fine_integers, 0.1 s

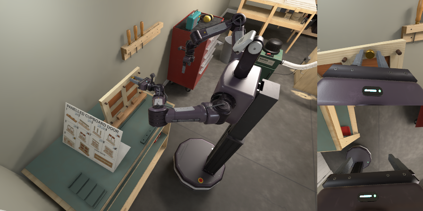R 430 -277 232, 0 0 -100, 0 -100 0, 110. L 669 124 290, 100 1 1, 1 -97 -26, 39. Base. Camera 113 819 1050, 29 -58 -76, -87 -50 5
43001,-27660,23215,-31403,-7,29,11000,66946,12393,29040,-20728,2615,-20861,3857,0,0,0

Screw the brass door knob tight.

43019,-27670,23198,-31400,-5,28,11000,66962,12495,29067,-23025,-2237,-23185,3856,-6,8,4
